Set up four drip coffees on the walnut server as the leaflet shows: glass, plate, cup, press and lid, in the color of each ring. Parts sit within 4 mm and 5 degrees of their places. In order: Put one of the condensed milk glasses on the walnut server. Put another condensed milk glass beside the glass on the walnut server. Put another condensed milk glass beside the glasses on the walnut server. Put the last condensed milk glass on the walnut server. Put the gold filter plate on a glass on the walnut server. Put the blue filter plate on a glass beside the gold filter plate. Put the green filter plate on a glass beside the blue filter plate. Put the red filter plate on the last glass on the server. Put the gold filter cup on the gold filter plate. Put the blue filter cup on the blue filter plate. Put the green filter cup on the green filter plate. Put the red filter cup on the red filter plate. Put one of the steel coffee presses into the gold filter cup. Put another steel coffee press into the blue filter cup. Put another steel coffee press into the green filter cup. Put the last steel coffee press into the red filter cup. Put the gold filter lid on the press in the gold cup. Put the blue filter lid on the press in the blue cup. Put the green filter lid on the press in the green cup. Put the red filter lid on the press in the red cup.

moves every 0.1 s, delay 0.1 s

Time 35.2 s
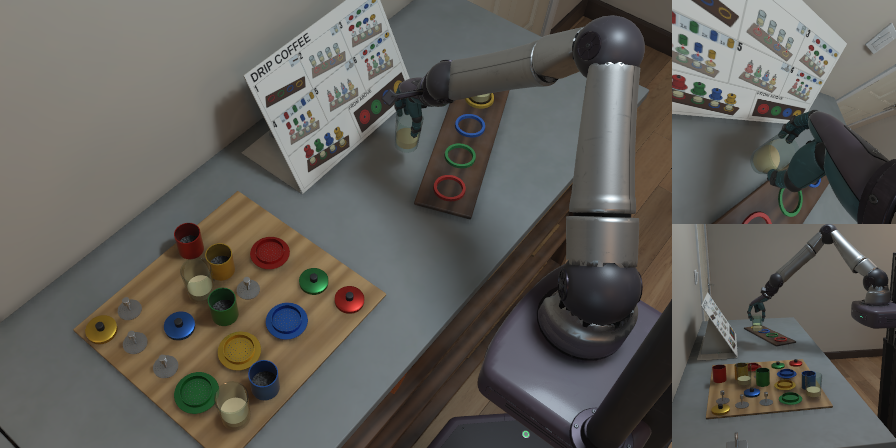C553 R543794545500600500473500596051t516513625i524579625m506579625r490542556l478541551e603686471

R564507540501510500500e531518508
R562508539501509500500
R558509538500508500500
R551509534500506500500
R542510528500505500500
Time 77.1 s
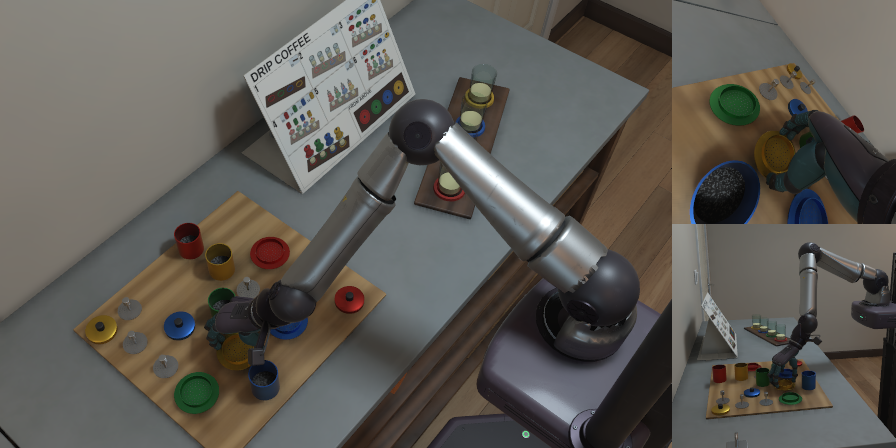C553 R453821420500600500405500531059t515510624i524584625m507584625r490540567l478539560e532707450

Rt500499500i499500500m500499500
Rt500505500i500498500m500498500r500500499l500500499
Rt500510500i500496500m500496500r500500497l501500497
Rt501515499i500494500m500494499
Rt501513499r500500497l501501497
Rt501513498i499492499m500493498r500500497l501501497
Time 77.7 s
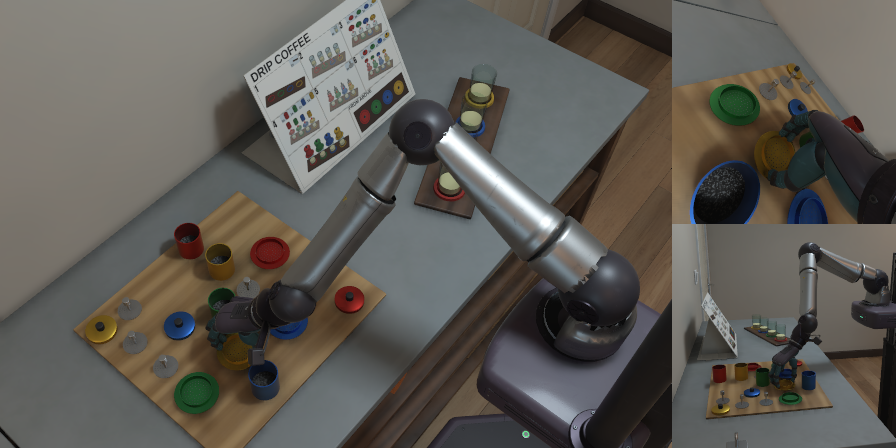C553 R453821420500600500405500531054t515513625i524582626m507582625r490540564l479539557e532707450

Rm500493499r500500497
Rr500500497l500500498
Rr500500497l500500498
hold
Rt501514499i499494500r500501497l500501498
R501498500
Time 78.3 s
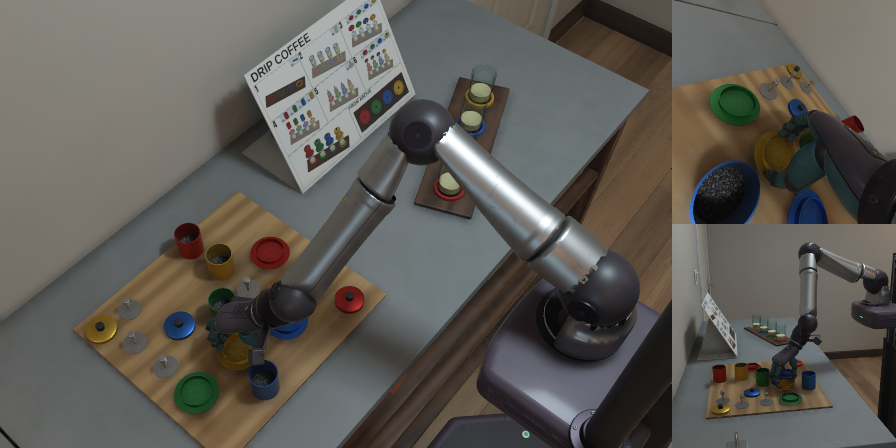C553 R453821420500600500405500531054t515512624i524581625m507582625r490540558l479540553e532707450

R501493500
R501486500r500501499l500501499e504493501
R502473500
R503461502
R509454509500501500500r499501499
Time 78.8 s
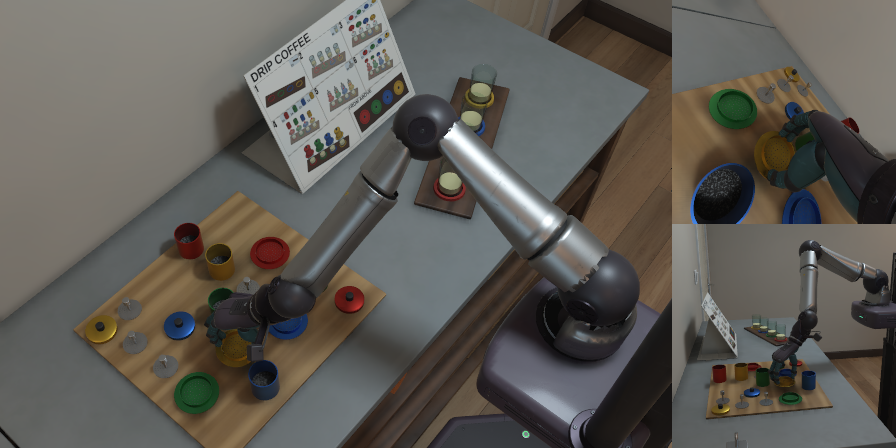C553 R453814420500600500405500532054t515513624i524582626m507582625r490541557l478542551e534702450

R516454518500503500500
R527461532500505500500
R536470545500507500500
R543480553500508500500e544473517
R547487557500510500500e544478517
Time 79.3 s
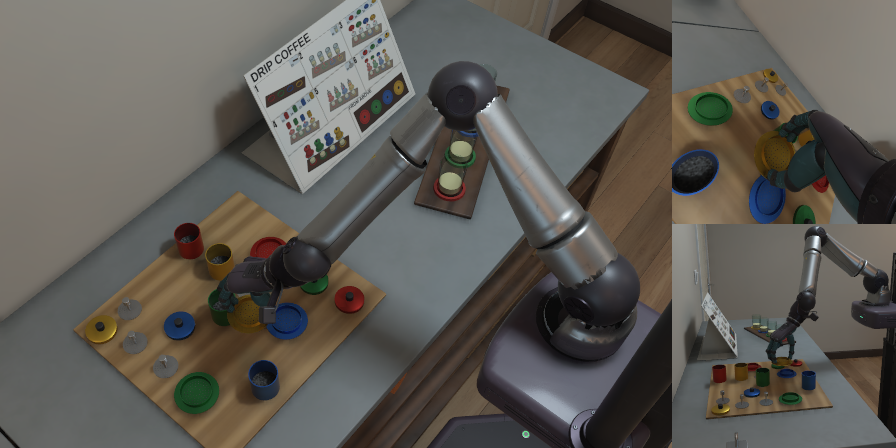C553 R463799433500600500407500538054t515513624i524582626m507582625r490542556l478542551e548687453

R548492558500511500500e543482516
R549495559500512500500e541484514
R549496559500513500500e540486512
R549497559500514499500e539487510
R549497559500514499500e538489508
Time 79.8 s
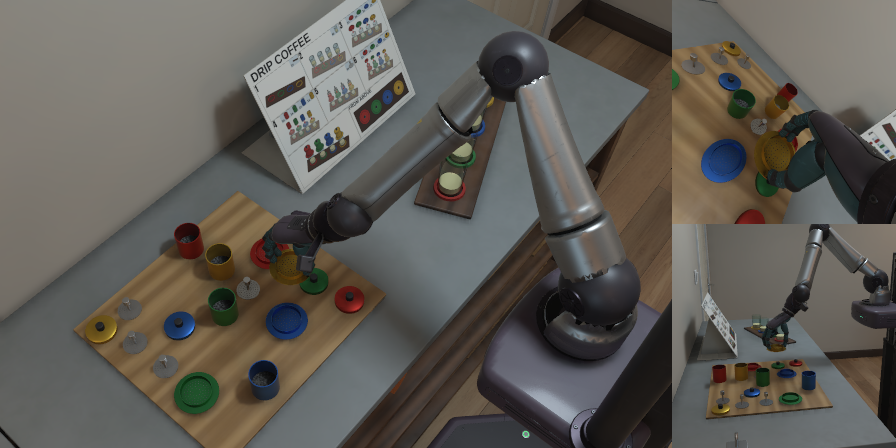C553 R481797457500600500415500553054t515513624i524582626m507582625r490542556l478542551e565681459

R548497559500515500500e536490506
R548497559500515500500
R548496559500516500500
R548496559500516500500
R548497558500517500500
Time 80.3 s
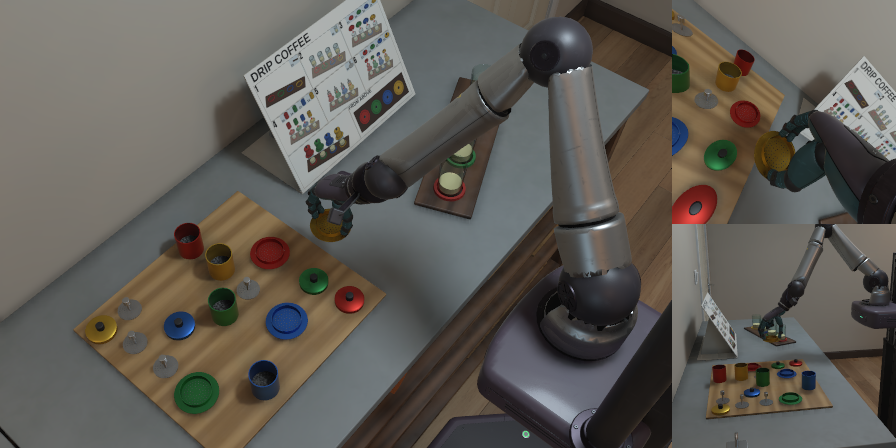C553 R500796481500600500428500570054t515513624i524582626m507582625r490542556l478542551e579677461

R549497559500517500500
R548497559500517500500
R548496559501517499500
R548496558501517499500
R548496558501517500500
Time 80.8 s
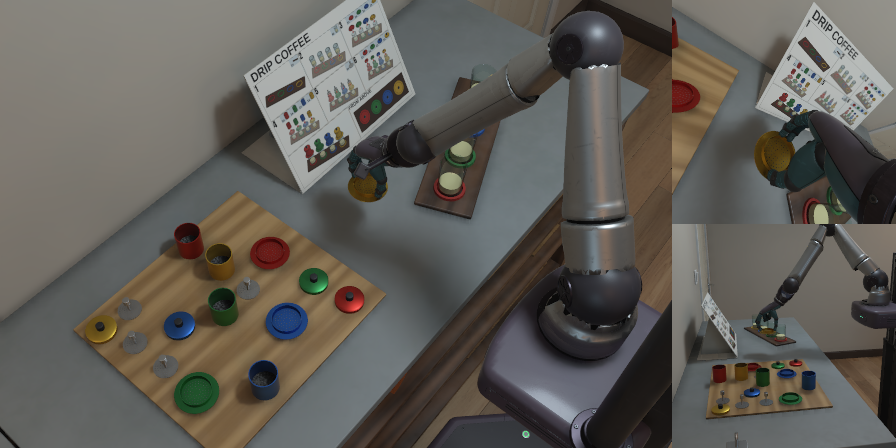C553 R517795503500600500445500583054t515513624i524582626m507582625r490542556l478542551e587675461

R549497558500518500500
R548497559500517500500
R548496559500517500500
R547496559501517500500e516511511
R548496558501517500500e520514514
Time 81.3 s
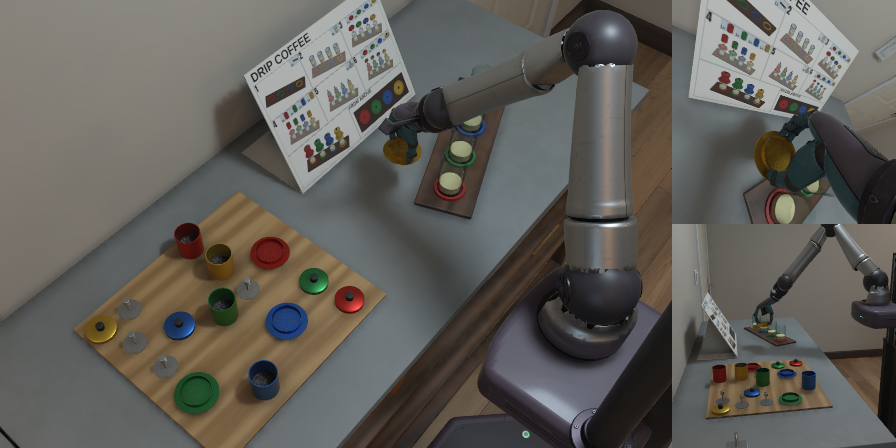C553 R538794529500600500469500595054t515513624i524582626m507582625r490542556l478542551e594677464

R548496558501516500500
R548496558500516500500
R548496558500515500500
R548497558500515500500t500513499i500493500r500501500e523526519
R548497558501514500500e523529520
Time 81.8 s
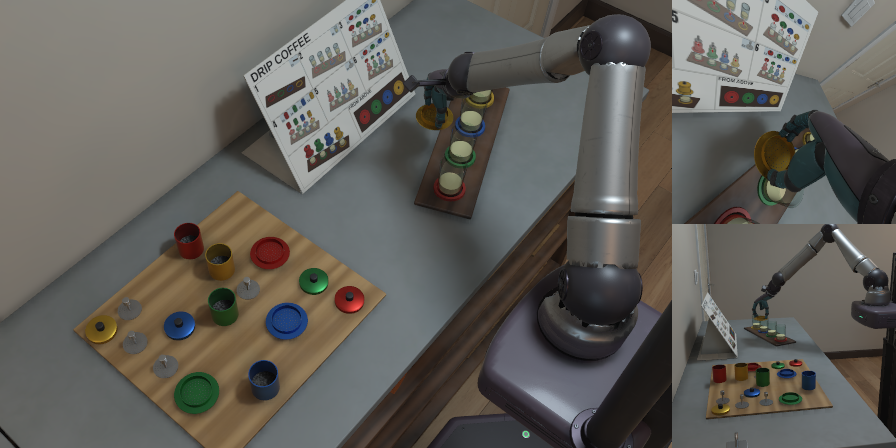C553 R555793551500600500488500599054t515513624i524582626m507582625r490542556l478542551e601683469

R548497558501513500500
R548497558501512500500
R547497557501511500500
R545498555501510500500
R542500551501509500500e510543519
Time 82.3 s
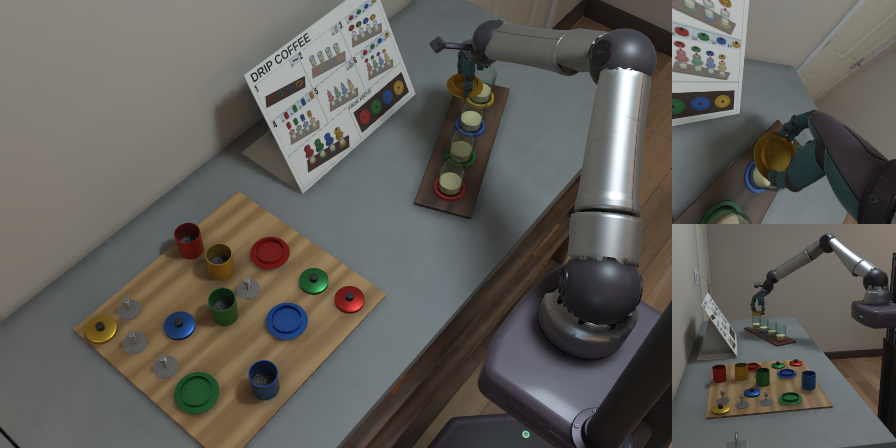C553 R575792577500600500507500600054t515513625i524581626m507582625r490543556l478542551e610699479

R536502543500507500500
R530504534500506500500
R521506523
R513506514
R506504506501501500500
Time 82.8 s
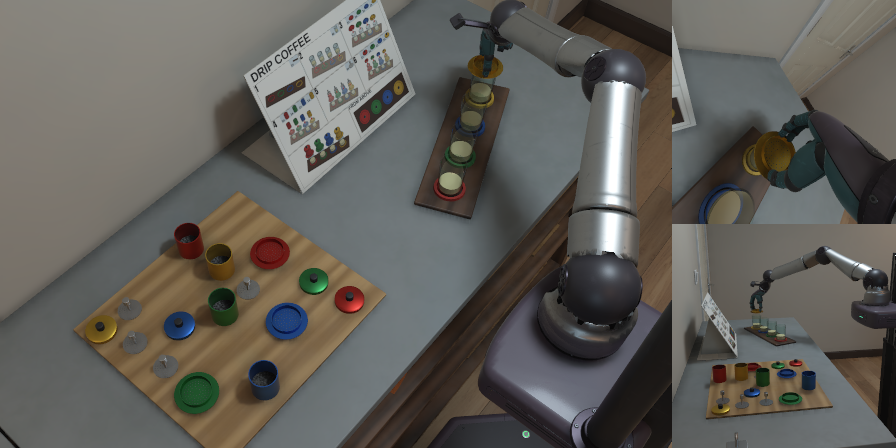C553 R587794591500600499514501599054t515513625i524581626m507582625r490543556l478542551e612713484

hold
hold
R500500499
hold
Rt502514498i499494499m499494499
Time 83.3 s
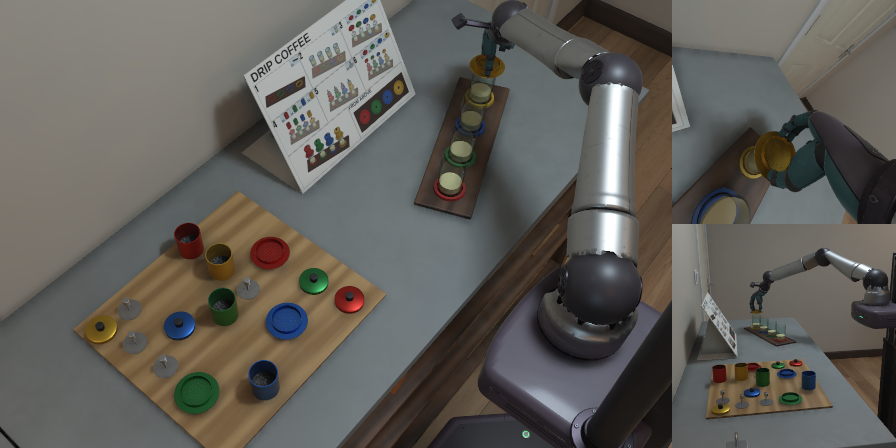C553 R587795592500600500515500599054t515513625i524581626m507582625r490543556l478542551e611714484

hold
hold
hold
hold
R499498497
hold
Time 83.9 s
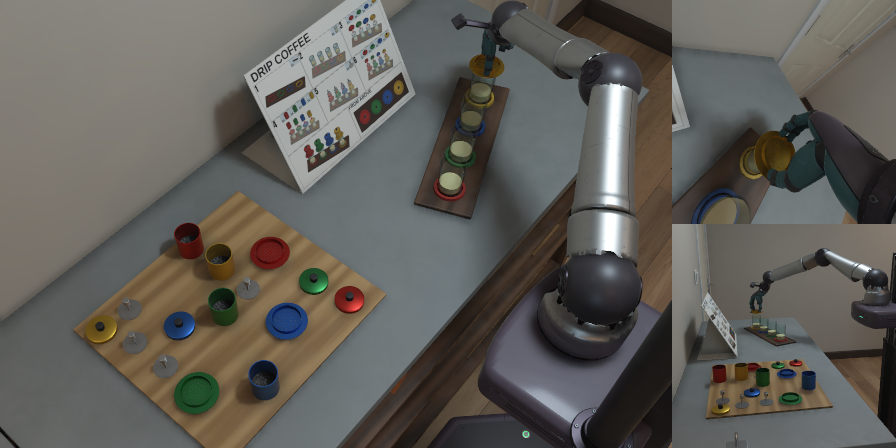C553 R587795592500600500515500599054t516513624i524582625m506582625r490543556l478542551e611714484

hold
Rt500513499
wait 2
R500499498
R500501499
R500502499
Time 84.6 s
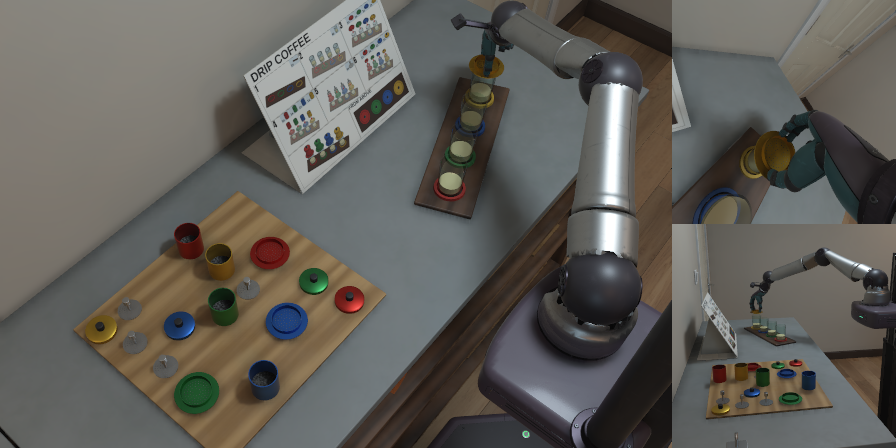C553 R587795592500600500515500599054t515513624i524582625m506582625r490543556l478542551e611713484

R499504499
R499505499
R499505499
R500505499
R500505498
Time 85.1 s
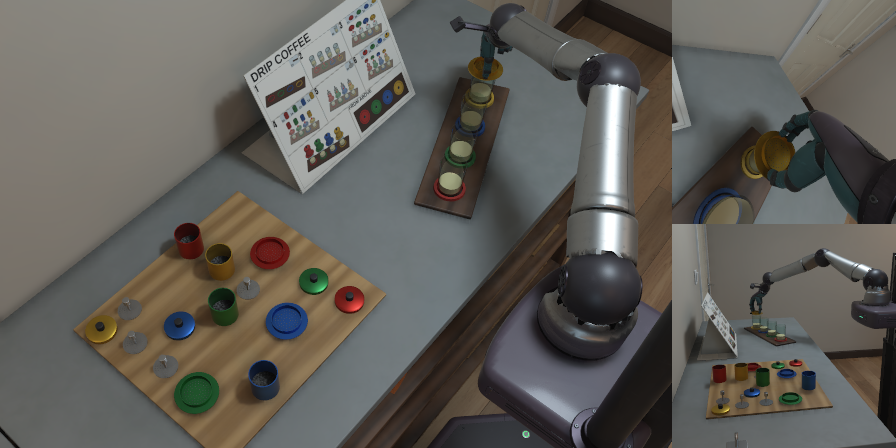C553 R587797592500600500515500599054t515513624i524582625m506582625r490543556l478542551e611715485

R501505498
R501505499
R501504499t499513499
hold
hold
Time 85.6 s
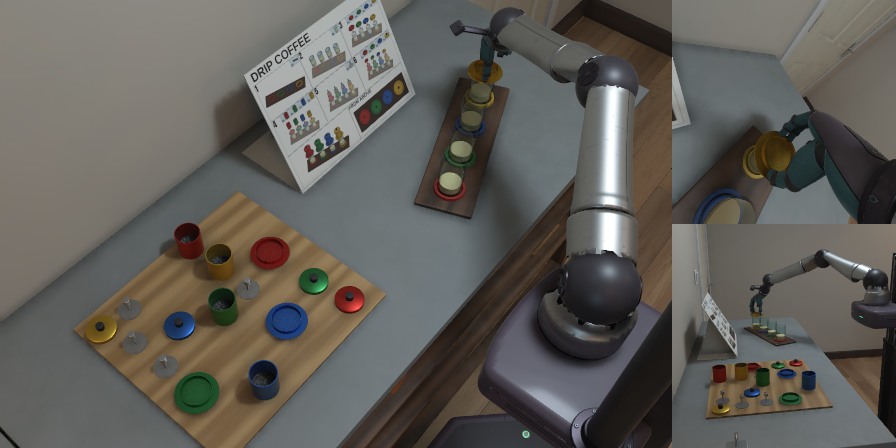C553 R587800592500600500515500599054t515513625i524582625m506582625r490543556l478542551e611716485

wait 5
Rt501508500i500496500m500496500
Rt500501500i500499500m500499500
Rt500498500i500502500m500502500
Rt500496500i500504500m500504500
Rt500494500i500506500m500506500r500499502l500499501
Ri500504500m500504500l501498503
